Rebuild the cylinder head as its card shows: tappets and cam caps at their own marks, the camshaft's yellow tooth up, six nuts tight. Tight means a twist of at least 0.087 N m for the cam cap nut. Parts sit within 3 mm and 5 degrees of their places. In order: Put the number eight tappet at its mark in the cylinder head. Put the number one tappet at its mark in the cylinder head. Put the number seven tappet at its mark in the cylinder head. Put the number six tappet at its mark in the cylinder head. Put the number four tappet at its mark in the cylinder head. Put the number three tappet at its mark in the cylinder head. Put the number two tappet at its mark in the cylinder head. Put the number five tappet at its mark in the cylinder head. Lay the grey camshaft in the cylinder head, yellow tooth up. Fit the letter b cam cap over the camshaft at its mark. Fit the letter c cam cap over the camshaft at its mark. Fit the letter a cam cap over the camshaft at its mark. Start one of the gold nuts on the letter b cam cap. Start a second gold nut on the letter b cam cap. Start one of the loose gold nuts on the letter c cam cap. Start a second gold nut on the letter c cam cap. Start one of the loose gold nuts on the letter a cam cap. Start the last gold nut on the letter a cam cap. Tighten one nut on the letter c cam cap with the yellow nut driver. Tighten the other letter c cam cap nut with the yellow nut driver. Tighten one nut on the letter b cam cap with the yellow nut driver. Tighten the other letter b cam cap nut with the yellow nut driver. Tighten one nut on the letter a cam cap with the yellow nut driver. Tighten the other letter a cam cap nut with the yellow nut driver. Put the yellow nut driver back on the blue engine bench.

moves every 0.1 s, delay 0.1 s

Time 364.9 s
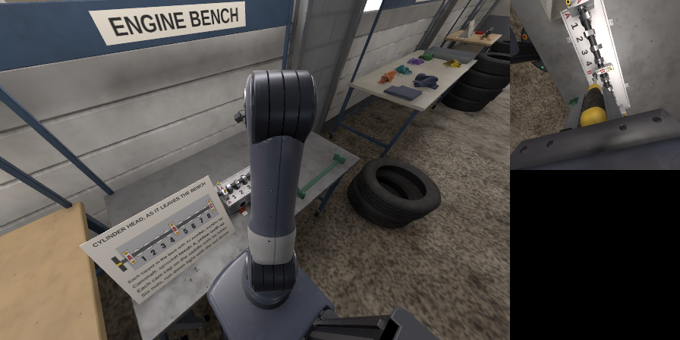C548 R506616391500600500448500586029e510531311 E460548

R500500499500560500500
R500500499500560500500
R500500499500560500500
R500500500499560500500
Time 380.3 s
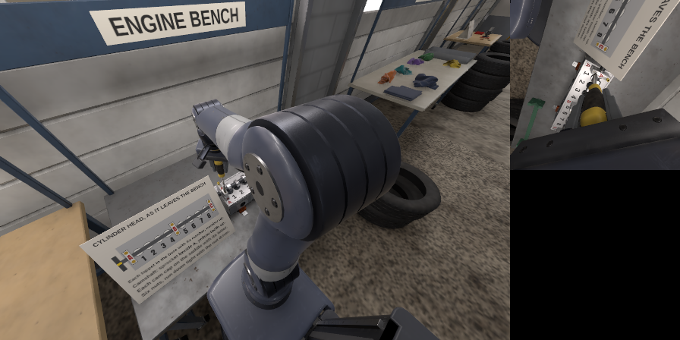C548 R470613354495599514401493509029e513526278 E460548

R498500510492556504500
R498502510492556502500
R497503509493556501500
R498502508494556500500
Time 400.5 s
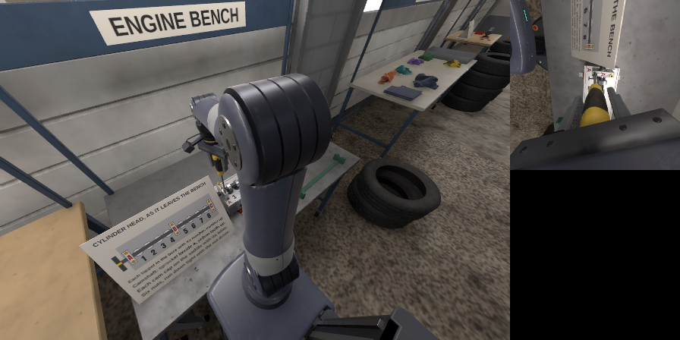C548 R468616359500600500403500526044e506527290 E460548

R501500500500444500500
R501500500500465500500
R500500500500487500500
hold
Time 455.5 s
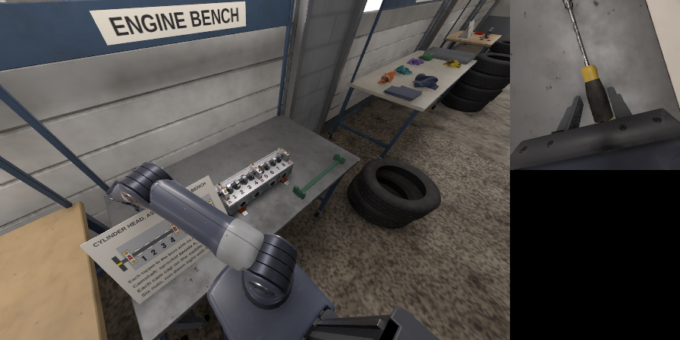C548 R385692356523596518560500420046e434587317 E460548

R502469499
R504455498
R505449496
R508447491
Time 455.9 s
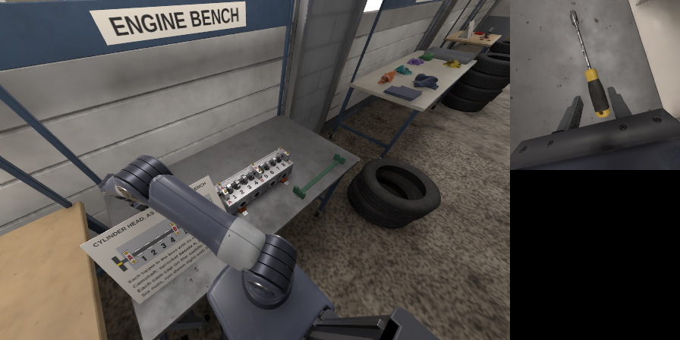C548 R386676355523596518560501420046e439576314 E460548

R512448487
R514456486
R513467487
R509480491
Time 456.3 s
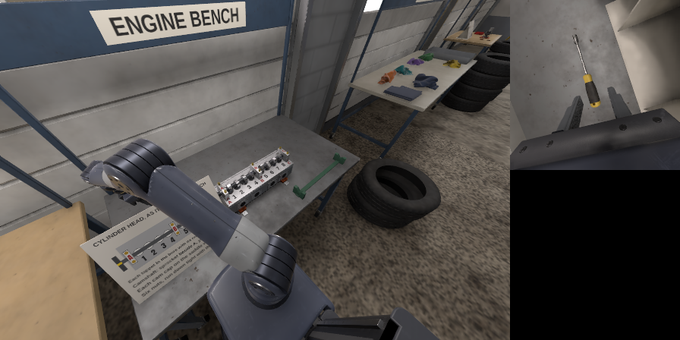C548 R390658350523596518560501420046e445564310 E460548

R504491496
R502497499
hold
hold
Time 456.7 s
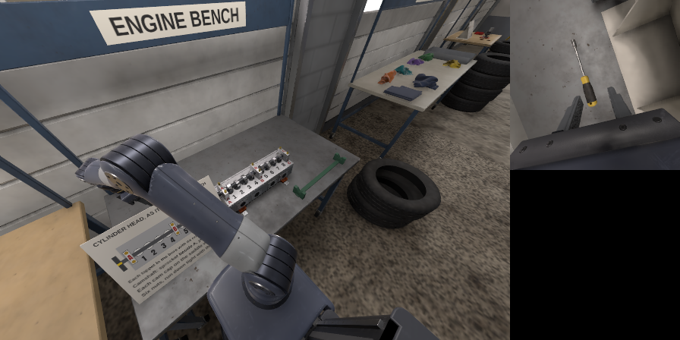C548 R392655348523596518560500420046e447560308 E460548

hold
hold
hold
hold
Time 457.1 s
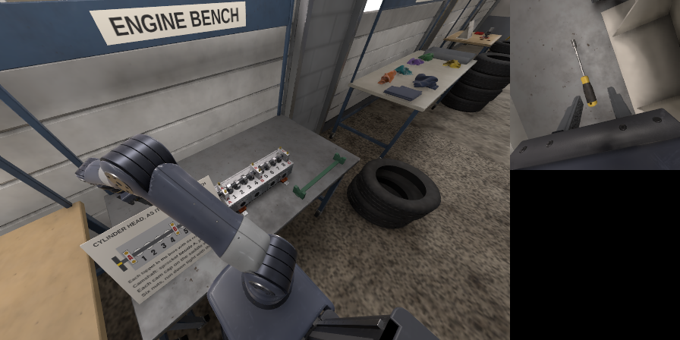C548 R391655348523596518560500420046e447560308 E460548

hold
hold
hold
hold
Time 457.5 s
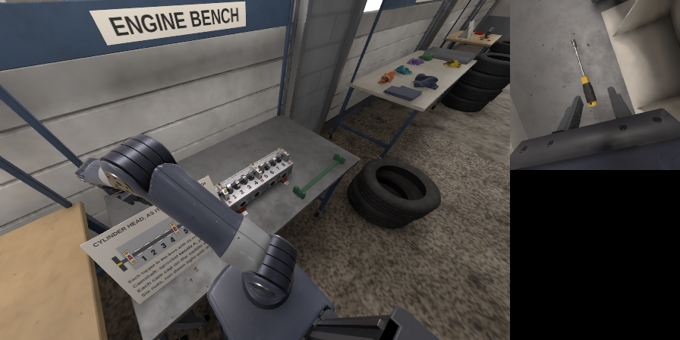C548 R391655348523596518560500420046e447560308 E460548

done
